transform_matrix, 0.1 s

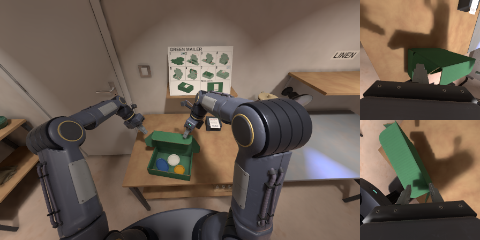R 481 -111 273, 4 28 -96, 76 -63 -15, 47. L 570 134 219, -14 -48 -87, -25 -83 50, 0. Base. Camera 56 -11 767, 73 -10 -68, -13 -99 0
right matrix: 0.645 0.763 0.040 0.481 0.725 -0.627 0.284 -0.111 0.242 -0.154 -0.958 0.273; gripper: 0.047
left matrix: 0.957 -0.253 -0.144 0.570 -0.291 -0.828 -0.480 0.134 0.002 0.501 -0.866 0.219; gripper: 0.000
base: 0.000 0.000 0.000

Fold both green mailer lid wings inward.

right matrix: 0.864 0.502 0.039 0.473 0.456 -0.813 0.361 -0.156 0.213 -0.294 -0.932 0.272; gripper: 0.038
left matrix: 0.957 -0.254 -0.143 0.570 -0.292 -0.829 -0.478 0.134 0.003 0.499 -0.867 0.219
